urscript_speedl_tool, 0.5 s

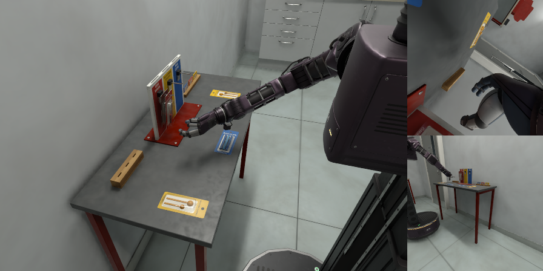R -74 568 761, -95 18 27, -27 1 -96, 50, tips 13 8 104, 20 70 105, 5 71 106, -8 34 55, -18 33 48. Base. Camera 1459, -1 62 78, 100 1 0

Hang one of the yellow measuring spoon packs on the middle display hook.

speedl(in_tool([0.075, 0.231, -0.108, 0.00, 0.91, 0.01]), a=5)
rq_move(95)
set_thumb([0.000, 0.000, 0.000])
set_index([0.000, 0.000, 0.000])
set_middle([0.000, 0.000, 0.000])
set_ring([0.000, 0.000, 0.000])
set_little([0.000, 0.000, 0.002])
set_base([0.000, 0.000, 0.000])
